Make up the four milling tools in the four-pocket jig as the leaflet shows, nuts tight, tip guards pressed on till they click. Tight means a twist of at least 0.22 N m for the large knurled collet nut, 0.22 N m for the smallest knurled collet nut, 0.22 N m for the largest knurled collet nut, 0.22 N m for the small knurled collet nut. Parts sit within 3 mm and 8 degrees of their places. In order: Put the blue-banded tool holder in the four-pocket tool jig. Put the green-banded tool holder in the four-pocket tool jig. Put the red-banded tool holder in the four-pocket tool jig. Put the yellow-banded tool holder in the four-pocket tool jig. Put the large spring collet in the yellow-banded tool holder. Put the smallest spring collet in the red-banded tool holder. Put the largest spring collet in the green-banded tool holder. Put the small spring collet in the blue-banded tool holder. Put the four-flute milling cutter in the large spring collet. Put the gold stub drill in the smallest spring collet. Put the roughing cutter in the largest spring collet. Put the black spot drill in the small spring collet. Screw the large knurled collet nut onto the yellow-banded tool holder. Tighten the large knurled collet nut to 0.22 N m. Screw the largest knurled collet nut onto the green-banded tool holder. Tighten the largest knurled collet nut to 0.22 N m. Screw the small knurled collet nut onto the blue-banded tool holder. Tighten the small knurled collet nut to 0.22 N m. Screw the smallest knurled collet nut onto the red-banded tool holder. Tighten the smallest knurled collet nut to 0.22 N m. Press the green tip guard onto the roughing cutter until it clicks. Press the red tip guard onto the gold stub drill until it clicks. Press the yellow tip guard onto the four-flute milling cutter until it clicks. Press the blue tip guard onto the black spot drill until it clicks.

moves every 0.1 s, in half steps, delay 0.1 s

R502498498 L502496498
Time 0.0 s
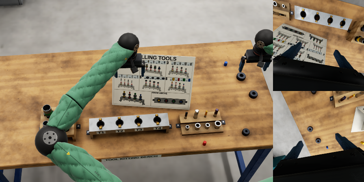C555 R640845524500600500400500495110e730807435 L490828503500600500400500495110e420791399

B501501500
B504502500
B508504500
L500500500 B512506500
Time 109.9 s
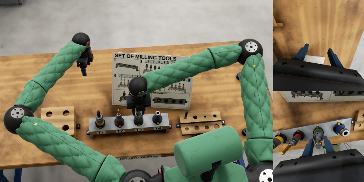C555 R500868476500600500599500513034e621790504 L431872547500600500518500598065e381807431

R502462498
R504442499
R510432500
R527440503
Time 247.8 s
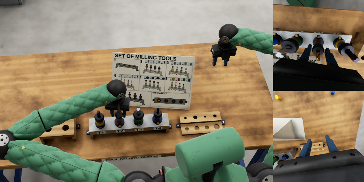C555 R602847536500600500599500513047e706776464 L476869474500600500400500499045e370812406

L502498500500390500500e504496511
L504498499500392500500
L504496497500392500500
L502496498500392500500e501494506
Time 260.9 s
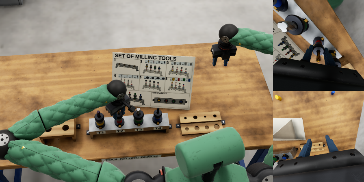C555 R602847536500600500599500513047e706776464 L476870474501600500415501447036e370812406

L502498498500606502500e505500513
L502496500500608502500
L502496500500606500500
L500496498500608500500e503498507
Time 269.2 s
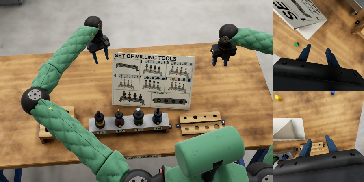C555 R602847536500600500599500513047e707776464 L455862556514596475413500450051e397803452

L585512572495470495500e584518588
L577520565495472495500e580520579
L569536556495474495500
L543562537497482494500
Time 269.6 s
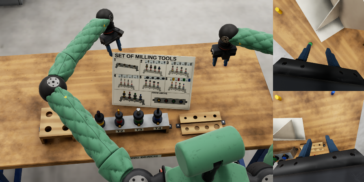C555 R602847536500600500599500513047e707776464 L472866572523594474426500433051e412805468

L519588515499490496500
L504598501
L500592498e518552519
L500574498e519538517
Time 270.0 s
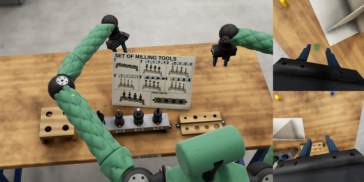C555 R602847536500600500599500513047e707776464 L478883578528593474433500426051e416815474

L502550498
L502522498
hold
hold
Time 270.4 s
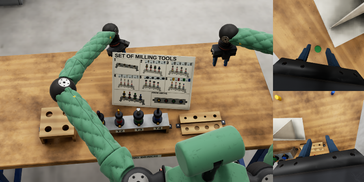C555 R602847536500600500599500513047e707776464 L478896578528593475432500426051e417819475

hold
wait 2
L499498496
hold
hold
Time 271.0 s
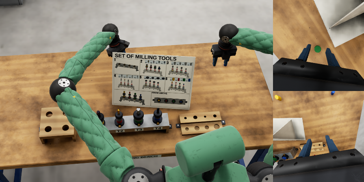C555 R602847536500600500599500513047e707776464 L478896577528593475432500426051e417819475

L500518498
L500540498
L500542498
L502528500
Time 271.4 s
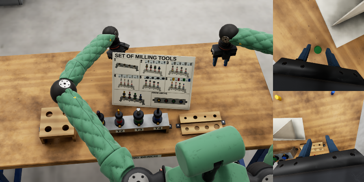C555 R602847536500600500599500513047e707776464 L478902577528593474432500426051e417822475

L502514498
hold
hold
L500496498500498502460
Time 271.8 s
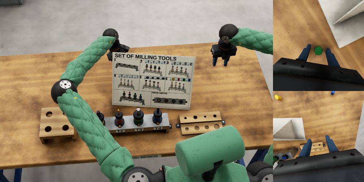C555 R602847536500600500599500513047e707776464 L478905577528593475432500426051e417824475

L500496498500498500460
L502496498500500500460
L500498498500500500460
L502496498500500500475
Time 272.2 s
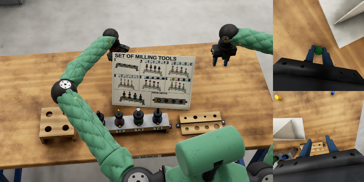C555 R602847536500600500599500513047e707776464 L478905577528593475433500426025e417824475

hold
L500492498
L500472498
L500444498
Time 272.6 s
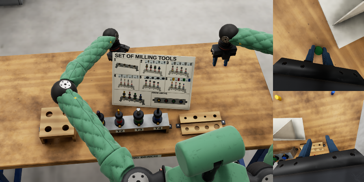C555 R602847536500600500599500513047e707776464 L478904577528593475433500426025e417824475

L502416498e514470510
L502400498e513462506
L500394498e516464509
L499394496e516466507
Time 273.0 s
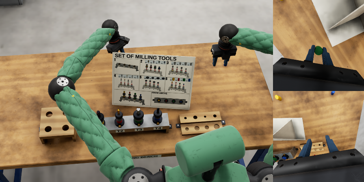C555 R602847535500600500599500513047e707776464 L478886577528593475433500426025e416816474

L497396493e513466506
L491406483e504472497
L474430460e480480477
L459454434e458486461
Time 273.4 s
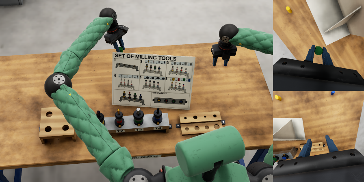C555 R602847536500600500599500513047e707776464 L476865575528593475433500426025e414806471

L447472420
L443480413
L443482411
L447484412
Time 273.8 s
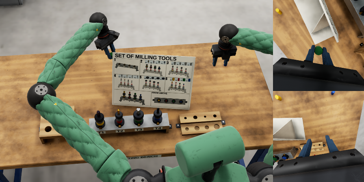C555 R602847535500600500599500513047e707776464 L465859557528593476433500426025e400804456

L455482409e449504434
L471480410e458500441
L506478409e469500451
L538478410e479500465
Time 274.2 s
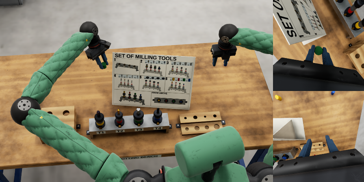C555 R602847535500600500599500513047e707776464 L456856538528593475433500426025e387804439

L557478412e488498478
L564478417e491498483
L564478417e494498487
L564478417e496496491
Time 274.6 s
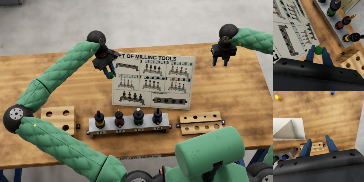C555 R602847536500600500599500513047e707776464 L469851519527593475433500426025e381803429

L564478415e496496491
L565478415e499494494
L566478417e502494500
L564476417e502490500
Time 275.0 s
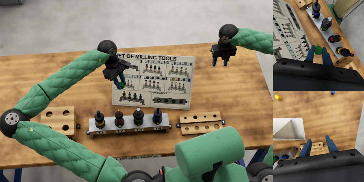C555 R602847536500600500599500513047e706776464 L482847500527593475433500426025e379802424

L564478417e505488503
L564480419e505488507
L557490426e506492509
L548506438e506496511
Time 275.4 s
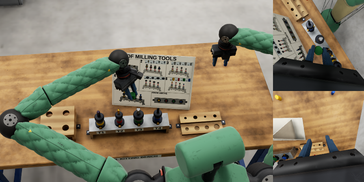C555 R602847536500600500599500513047e706776464 L495843483527593475433500426025e379799422

L532534462e505506513
L515552483
L507550493
L501534496
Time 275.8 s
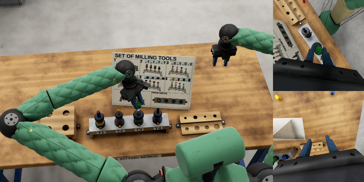C555 R602847536500600500599500513047e706776464 L501852476528593475433500426025e379800423

L501516496
L502504498
hold
hold
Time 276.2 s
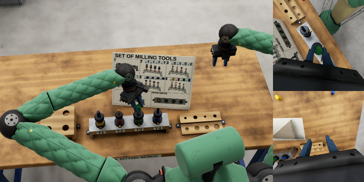C555 R602847536500600500599500513047e706776464 L501856475528593475433500426025e378803423

hold
hold
hold
L504496497
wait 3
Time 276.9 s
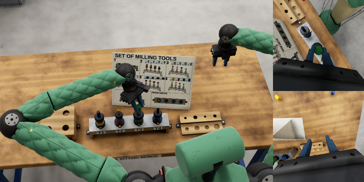C555 R602847536500600500599500513047e706776464 L501856475528593475433500426025e379802423

L500500498
L500504500
L500506500
L502508498
L502508498
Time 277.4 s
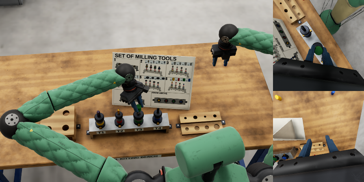C555 R602847536500600500599500513047e706776464 L501857476528593475433500426025e378803423

L502508498
L502506498
L502506498
L502508498
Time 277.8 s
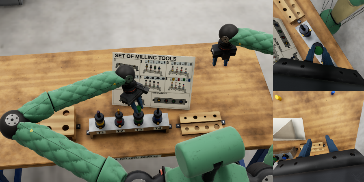C555 R602847536500600500599500513047e706776464 L501859476528593475433500426025e378804423

L502508498
L502506500
L502506500
L502506498e506496509
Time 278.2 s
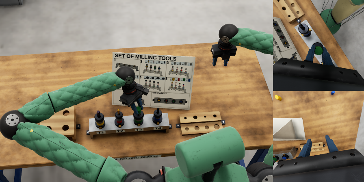C555 R602847536500600500599500513047e706776464 L501861476528593475433500426025e378805424

L502508498
L502512498
L502516498
L502518498
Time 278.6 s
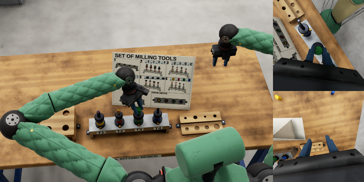C555 R602847535500600500599500513047e706776464 L501862476528593475433500426025e378804423

L502498498
hold
hold
hold
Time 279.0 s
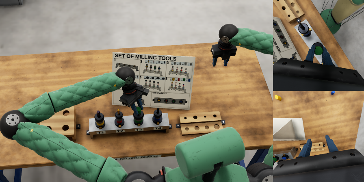C555 R602847536500600500599500513047e706776464 L501862476528593474433500426025e378805424

hold
hold
L502498498500500500516
hold
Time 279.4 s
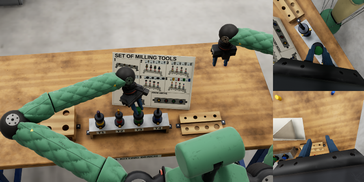C555 R602847536500600500599500513047e706776464 L501862476528593475433500426025e378805424

hold
hold
L502492498
L502470498
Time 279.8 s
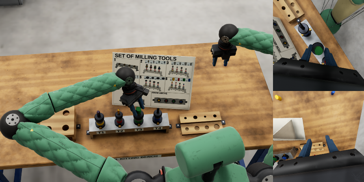C555 R602847536500600500599500513047e706776464 L501862476528593475433500426041e378805424

L506450497502496502500
L519444494503484504500
L537452491503468504500e515466514
L563478486503454506500e526458530
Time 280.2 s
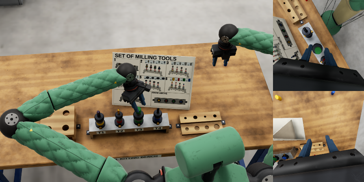C555 R602847536500600500599500513047e706776464 L503853475528593478440500420041e379802423

L586502480506446509500e538454552
L596520478504440509500e551452568
L596526478504438509500e565444577
L595528476502440510500e577438585
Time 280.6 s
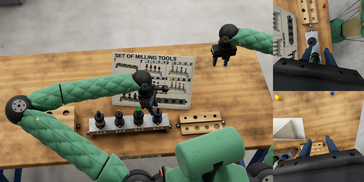C555 R602847536500600500599500513047e706776464 L521854471528596493478499402041e386791432

L597530474502438510500e599430594
L593530475500438510500e613430595
L593528475499438508500e629428592
L591530473498440509500e640434588
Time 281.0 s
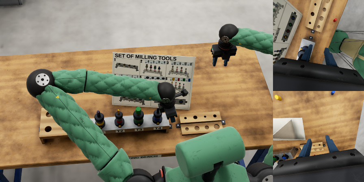C555 R602847536500600500599500513047e706776464 L542861467520598505525500403041e407775451

L590530471496440509500e650444582
L591530473495438507500e656456575
L589534473495436507500e657468568
L582540472493438505500e649484558
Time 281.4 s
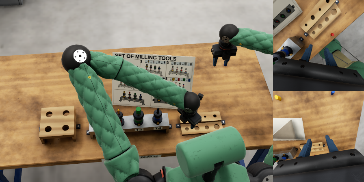C555 R603847536500600500599500513047e706776464 L562869461510599509566500425041e441760468

L576550472493440505500
L569564475493438503500
L557572479491440504500
L538574485490446502500e585542541
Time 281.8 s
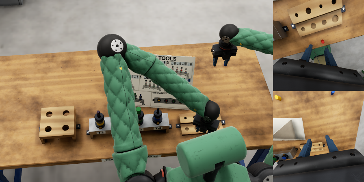C555 R603847536500600500599500513047e706776464 L579882456502600506593500463041e473757480

L521570490494452499500e559542532
L507552493496464499500
L501532494496478501500
L498514498498490500500
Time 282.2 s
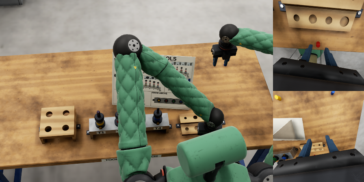C555 R603847536500600500599500513047e706776464 L584896454500600500600500494041e488765486

hold
hold
hold
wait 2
L495498497
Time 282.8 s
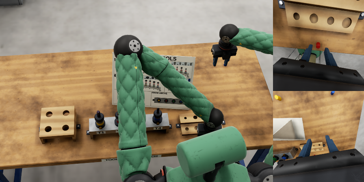C555 R603847536500600500599500513047e706776464 L584897454500600500600500497041e489766487

hold
hold
L500502498
L499520496
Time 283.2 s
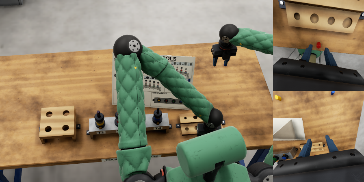C555 R603847536500600500599500513047e706776464 L583897454500600500600500497041e488766487

L499538496
L498540498
L498530498e512524512
L498514498
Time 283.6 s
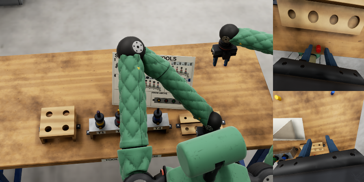C555 R603847536500600500599500513047e706776464 L583905454500600499600500497041e491771490

hold
hold
L500498498502500500460
L500498498
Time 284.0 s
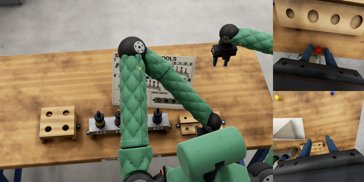C555 R603847536500600500599500513047e706776464 L583906454500600500600500497041e493772490

hold
hold
L498494498
L494472499
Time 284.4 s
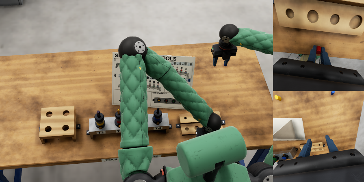C555 R603847536500600500599500513047e706776464 L583906454500600500600500497015e493772490

L486450499
L462434503
L439430509e403464469
L421434513e385468462
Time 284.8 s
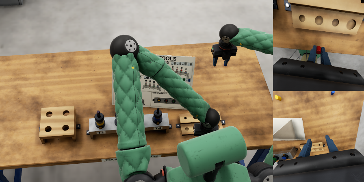C555 R603847536500600500599500513047e706776464 L578895455500600501600500497015e485766487

L411444514e378478458
L409450515e379486453
L412452516e381490449
L410450517e377494439
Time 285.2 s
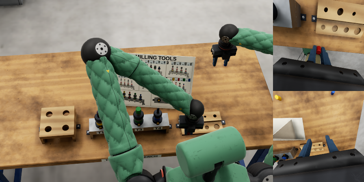C555 R602847536500600500599500513047e706776464 L558883459500600500600500497015e458758476

L407452515e378502435
L407452515e383508430
L407450515e384512424
L409450515e392518420
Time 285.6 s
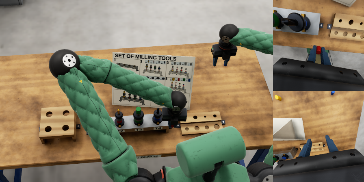C555 R603847536500600500599500513047e706776464 L538872463500600500600500497015e431757460

L408450517e393522414
L408450517e400528413
L408450517e409534413
L408450517e415538412
